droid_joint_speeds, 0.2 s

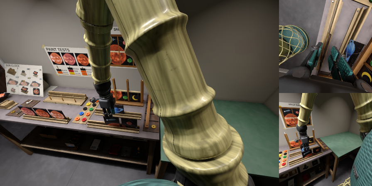R joints 149 -5 0 123 8 -27 132, 615 -198 130, 0 -1 -100, 69 -72 0, 29. Torso joints 617. Base. Head -38 37. Camera 119 -54 662, 63 -49 -60, -62 -79 0

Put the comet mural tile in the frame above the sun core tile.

[-0.07, 0.00, 0.01, 0.01, 0.02, 0.08, -0.01, 0.74, -0.001, 0.000, 0.000, 0.00, 0.00, 0.00]
